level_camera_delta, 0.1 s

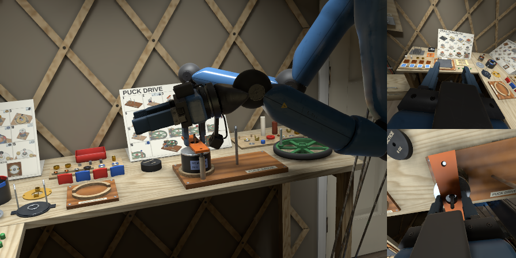R -24 403 1343, 0 100 0, 96 0 26, 46. L -114 187 772, -98 20 -10, -10 0 100, 56. Base. Camera 531, -2 26 97, 100 7 0

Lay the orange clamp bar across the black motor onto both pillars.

R500504500500500500490 L500500500 B500500500
